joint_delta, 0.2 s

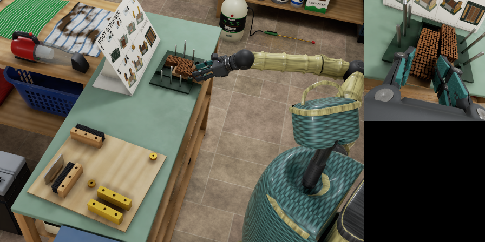R joints 92 81 91 120 69 42 28, 756 -383 64, 75 29 -59, 37 -93 0, 45. Torso joints 491. Camera -99 867 1417, 40 -53 -75, -76 -65 5

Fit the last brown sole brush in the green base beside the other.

R500497499496510505496490
